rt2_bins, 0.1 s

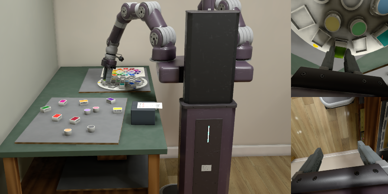R 412 -35 77, 0 0 -100, 0 100 0, 94. L 417 496 56, -10 20 -97, -87 -50 -1, 28. Base. Camera -1643 347 637, 95 -4 -32, -4 -100 0

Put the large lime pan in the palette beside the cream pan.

0 128 128 128 128 128 128 0 128 129 126 128 128 128 190 128 128 128
